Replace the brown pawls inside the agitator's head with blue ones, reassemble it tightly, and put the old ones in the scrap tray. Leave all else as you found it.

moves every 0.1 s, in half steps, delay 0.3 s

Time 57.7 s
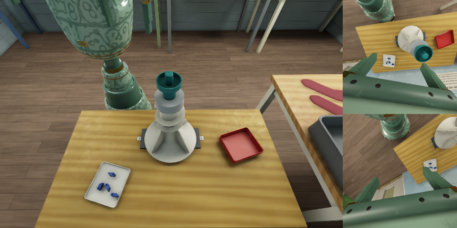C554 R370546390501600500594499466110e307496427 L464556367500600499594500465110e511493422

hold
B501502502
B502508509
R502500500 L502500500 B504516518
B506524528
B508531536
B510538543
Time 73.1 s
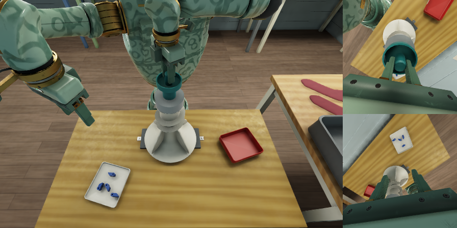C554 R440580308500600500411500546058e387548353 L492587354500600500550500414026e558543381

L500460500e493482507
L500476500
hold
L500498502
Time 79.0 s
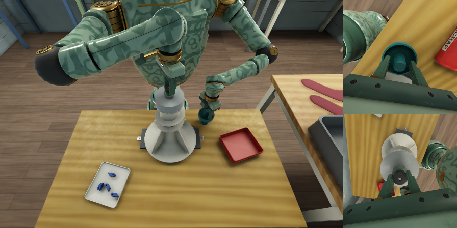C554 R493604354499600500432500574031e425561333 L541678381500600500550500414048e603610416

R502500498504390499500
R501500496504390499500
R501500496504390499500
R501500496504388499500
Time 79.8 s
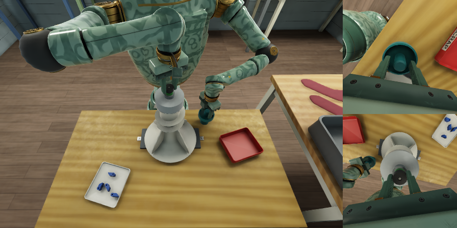C554 R493604354500600500425500434031e423552335 L541678381500600500550500414048e603610416

R501500496502390502500
R502498498504390501500
R502498498504388501500
R502498498504388501500
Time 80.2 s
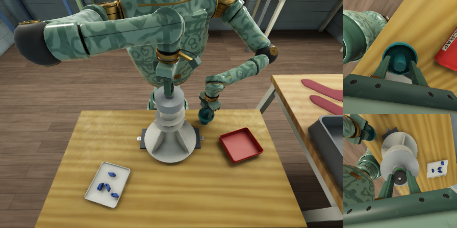C554 R493604354500600499497499400031e423549336 L541678381500600500550500414048e603610416

R502498498504390501500
R502498498504390501500
R502498498503388504500
R502498498503388504500
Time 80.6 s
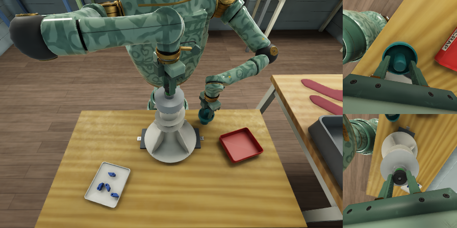C554 R493604354501600499578499437031e422546337 L541678381500600500550500414048e603610416

R502498498503390504500
R502498498503390504500
R500498498503388504500
R500498498503392504500
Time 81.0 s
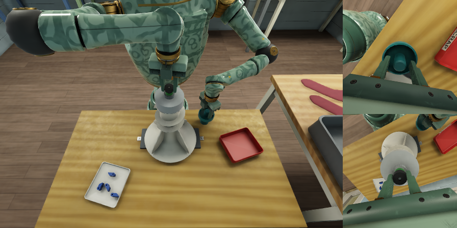C554 R493604354502600499599499514031e422543338 L541678381500600500550500414048e603610416

R500498498501408504500
R500498498501428504500
R500498498501458504500
hold
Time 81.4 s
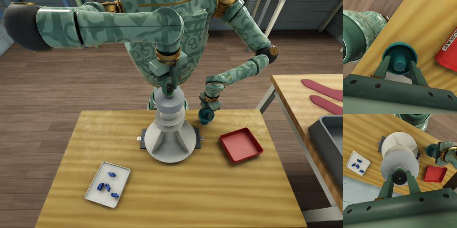C554 R493604354501600500564499577031e422542339 L541678381500600500550500414048e603610416

hold
hold
R499498496501500504521
hold
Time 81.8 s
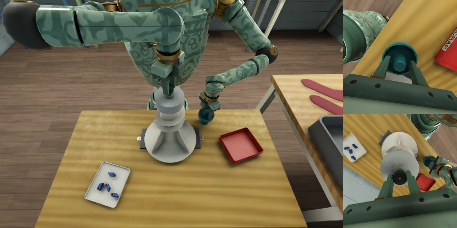C554 R493604354501600500554499584031e422541339 L541678381500600500550500414048e603610416

R500500500
hold
R498500502498514500500
R498500500498540500500
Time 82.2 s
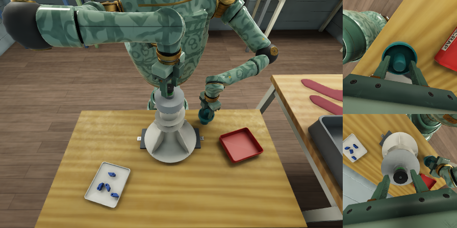C554 R493603354500600501555500584052e423541339 L541678381500600500550500414048e603610416

R500500500500568500500
R500498502500592500500
R500498502500604500500
R500500502498606500500
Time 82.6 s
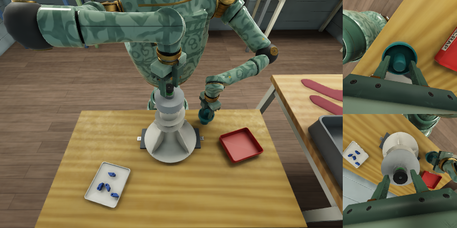C554 R493604354500600500581500558052e423541338 L541678381500600500550500414048e603610416

R498500500498606500500
R500500500498608500500
R500498502500610500500
R500500502500608500500
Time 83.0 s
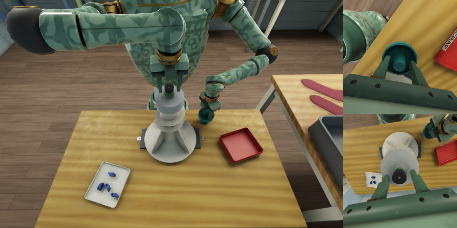C554 R493604354500600500598500482052e423544338 L541678381500600500550500414048e603610416

R500500500498608500500
R498498500498608500500
R500500502498606500500
R500500502498608500500
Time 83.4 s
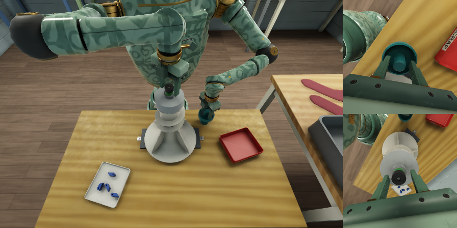C554 R493603354500600500554500416052e423546337 L541678381500600500550500414048e603610416

R500500500498608500500
R498500500500608500500
R498498502500608500500
R500498502498608500500
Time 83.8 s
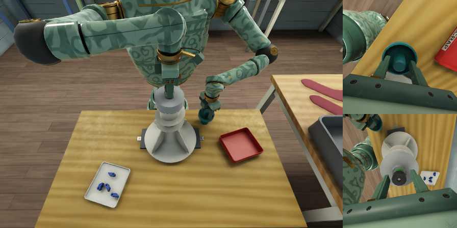C554 R493604354500600500477500403052e423549336 L541678381500600500550500414048e603610416

R500500502498608500500
R500500502498608502500
R500500500498608502500
R500500500498608500500
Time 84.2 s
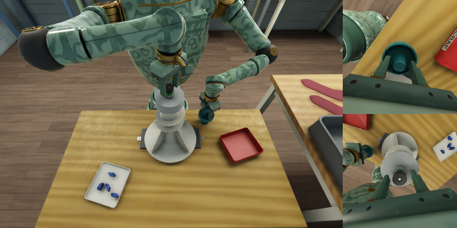C554 R493603354500600500419500441052e423553335 L541678381500600500550500414048e603610416

R500500502498608500500
R498500502498606500500
R500498500498606500500
R500500502500608500500
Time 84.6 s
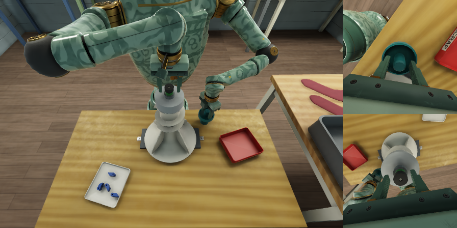C554 R493604354500600500402500519052e424557334 L541678381500600500550500414048e603610416

R500500502500608500500
R500500502498608500500
R500500502498598502500
R500500502500580502500
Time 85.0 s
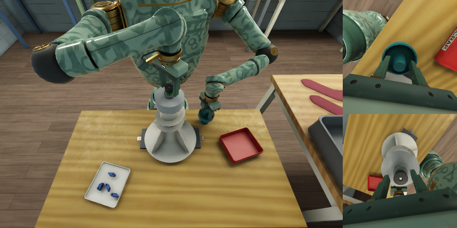C554 R493604354500600500445500584052e425562333 L541678381500600500550500414048e603610416

R500498500500554500500
R498498500500524500500
R498498500500506500500
hold
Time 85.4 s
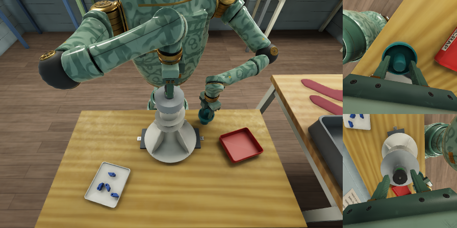C554 R493604354500600501503499600052e426566333 L541678381500600500550500414048e603610416

R500500502500500500460
R500500502500500500460
R500500500500498500463
R500500498
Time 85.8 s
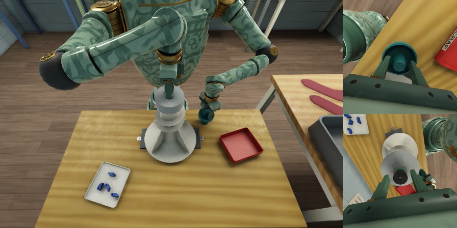C554 R493603354500600501506499600037e426566333 L541678381500600500550500414048e603610416

R500500498498486500500
R500500498500462500500
R500498498500434498500
R500498498500412498500
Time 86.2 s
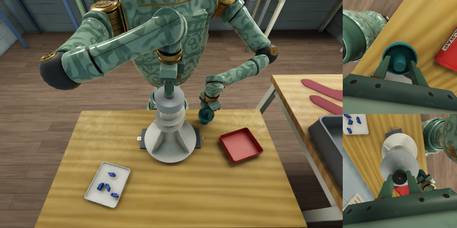C554 R493603354500600501497499600031e426566333 L541678381500600500550500414048e603610416

R500498498500400498500
R500498498502396498500
R499498496502394498500
R499498496504394499500
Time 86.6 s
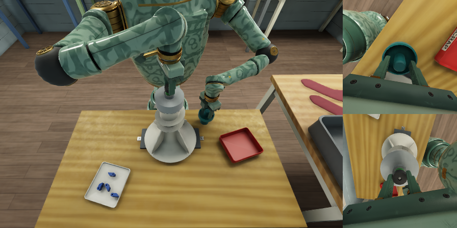C554 R493603354499600500445500583031e426561333 L541678381500600500550500414048e603610416

R499498496504394499500
R501498496504394499500 L500500498
R501496496504394499500
R501496496504394499500
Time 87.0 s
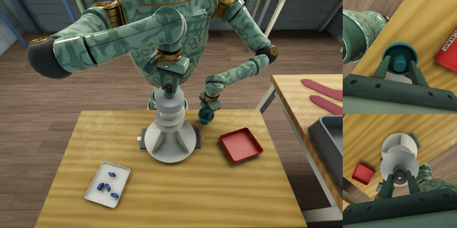C554 R493603354500600499401500510032e424557334 L541678381500600500550500414048e603610416

R501496496502394502500
R501496496502394500500
R501496496502396500500
R503496495502396502500
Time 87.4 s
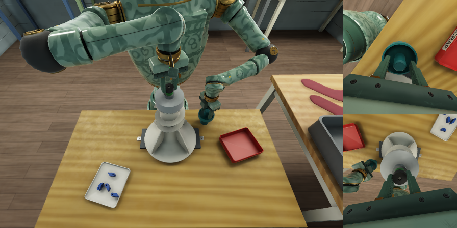C554 R493603354500600500417500445031e423553335 L541678381500600500550500414048e603610416

R503496495502394502500
R503496495502394500500
R503496495502394500500
R504496497504394501500
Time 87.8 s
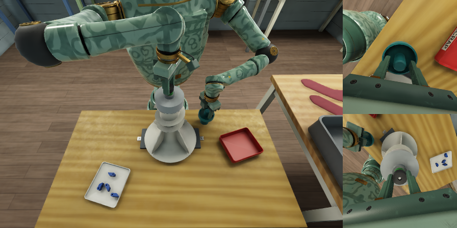C554 R493603354500600500479500402031e423549336 L541678381500600500550500414048e603610416

R504494497504394501500
R504494497504394501500
R504494497504394501500
R502494498504396501500
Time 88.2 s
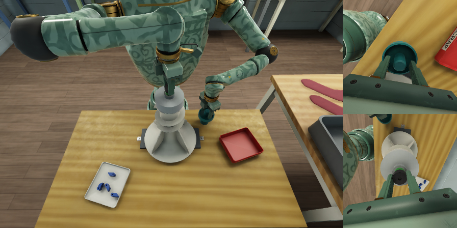C554 R493603354500600499562499422031e423546337 L541678381500600500550500414048e603610416

R502494498504396501500
R502494500505394503500
R502494500503394504500
R502494500503394504500
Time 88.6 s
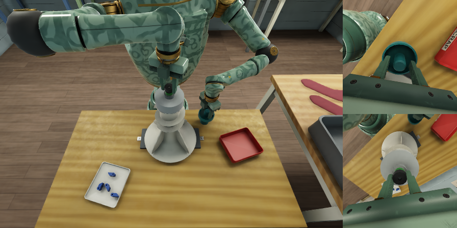C554 R493603354501600499598499478031e422544338 L541678381500600500550500414048e603610416

R500494498503394504500
R500492498503394504500
R500492498501404504500
R500492498501420504500
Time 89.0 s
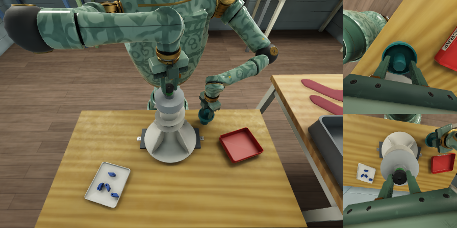C554 R493603354501600500579499561031e422542338 L541678381500600500550500414048e603610416

R500492498500446502500
R500492498500476502500
hold
hold
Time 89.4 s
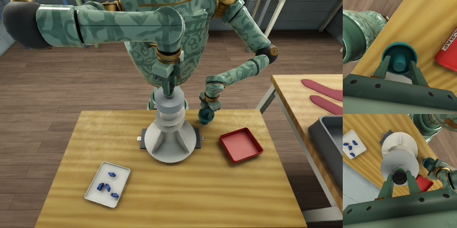C554 R493603354501600500542499591031e422541339 L541678381500600500550500414048e603610416

R500492498500500502521
hold
hold
R498500500
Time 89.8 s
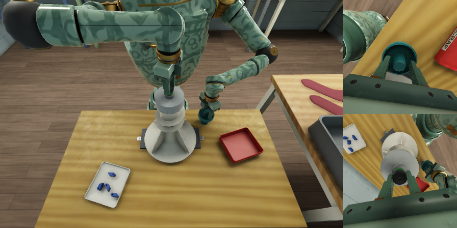C554 R493603354501600500539499592046e422541339 L541678381500600500550500414048e603610416

R498500500500504502500
R498500500500526502500
R500500502498554500500
R500500502498580500500
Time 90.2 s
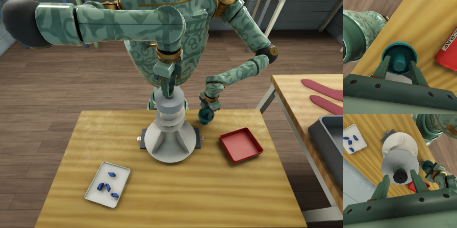C554 R493602354500600501540499591052e423540339 L541678381500600500550500414048e603610416

R500500502498598500500
R500500500498606500500
R500500500500608500500
R500500500500608500500
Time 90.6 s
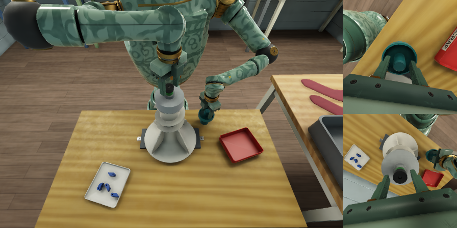C554 R493603354500600500588500548052e423541338 L541678381500600500550500414048e603610416

R500500502498608500500
R498500502498608500500
R498500502498608500500
R500498500498608500500
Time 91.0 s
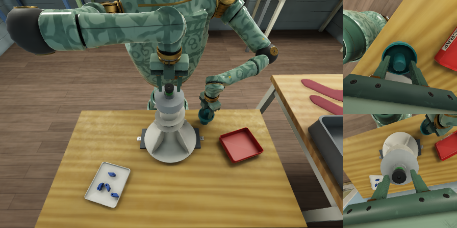C554 R493603354500600500595501469052e423544338 L541678381500600500550500414048e603610416

R500498500498608500500
R500500502498608500500
R500500502498608500500
R500500502498608500500
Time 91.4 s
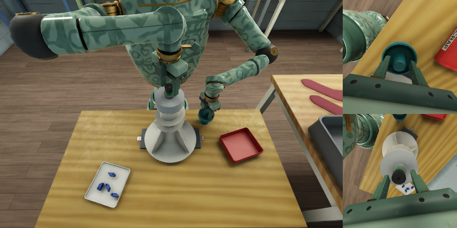C554 R493603354500600500552500415052e423546337 L541678381500600500550500414048e603610416

R500500500498606500500
R498500500498608500500e500508498
R498500502498608500500
R500500502498608500500
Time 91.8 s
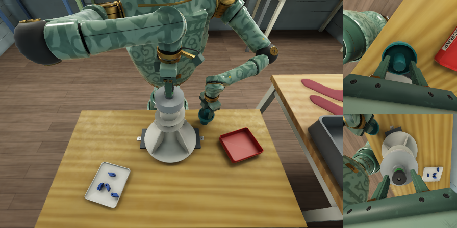C554 R493603354499600500474500403052e424549336 L541678381500600500550500414048e603610416

R500500502500608500500
R500500500498608500500
R500500500498608500500
R500500502498608500500
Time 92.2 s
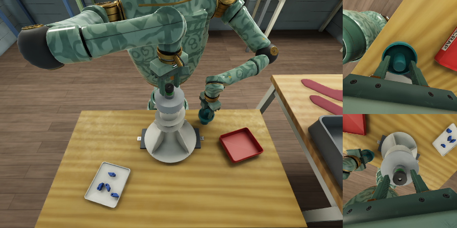C554 R493603354500600501412500452052e424552335 L541678381500600500550500414048e603610416

R498500502498606500500
R500500502498606500500
R500500502500608500500
R500500500500608500500
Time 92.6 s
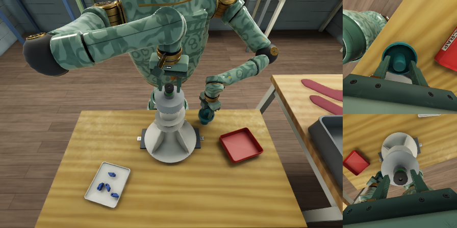C554 R493603354500600500405500531052e424556334 L541678381500600500550500414048e603610416

R500500500498604502500
R500500502498590502500
R500500502500570500500
R498500500500540500500
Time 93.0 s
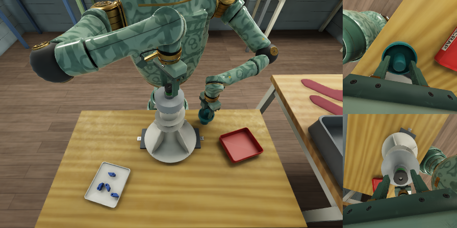C554 R493603354500600500456500590052e425561333 L541678381500600500550500414048e603610416

R498500500
hold
R500498502500498500460
R500498502500500500460
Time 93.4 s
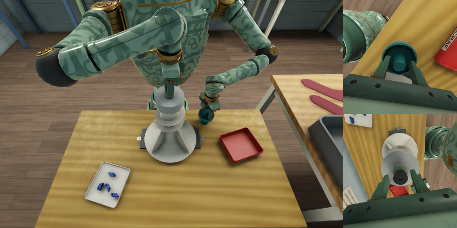C554 R493603354500600501488499599052e426563333 L541678381500600500550500414048e603610416

R500500500500500500460
R500500498498500498490
R500500498498494498490
R500500498500472500490
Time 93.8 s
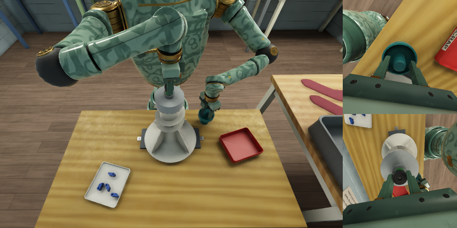C554 R493603354499600501488499599032e426563333 L541678381500600500550500414048e603610416

R500498498500446498500
R500498498500420498500
R500498498502400498500
R500498498502392498500
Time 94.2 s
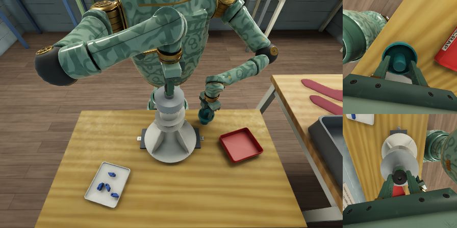C554 R493603354499600501468499595032e426562333 L541678381500600500550500414048e603610416

R499498496502390498500
R501498496504390499500
R501498496504390499500
R501498496504392499500
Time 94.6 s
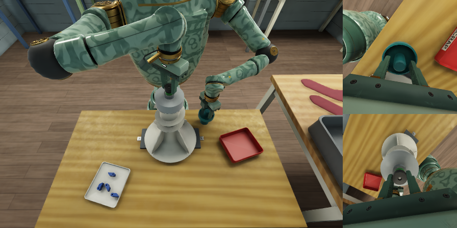C554 R493603354499600499411500546032e425557334 L541678381500600500550500414048e603610416

R501498496504392499500
R501496496504390501500
R501496496502390502500
R501496496502390500500
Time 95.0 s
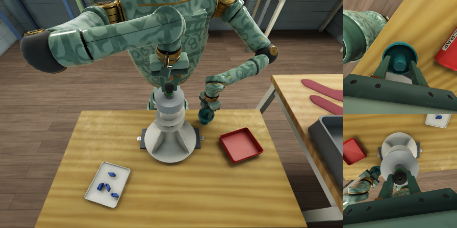C554 R493603354500600500405500467032e423553335 L541678381500600500550500414048e603610416

R501496496502390500500
R503496495502390500500
R503496495502392500500
R503496495502390502500
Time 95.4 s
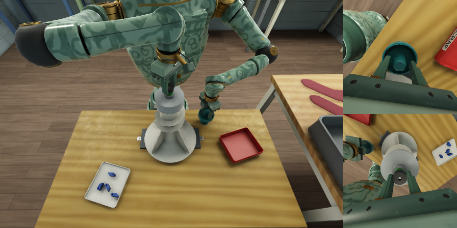C554 R493603354500600500468500405031e423549336 L541678381500600500550500414048e603610416

R504496497504390501500
R504494497504390501500
R502494498504390501500
R502494498504390501500
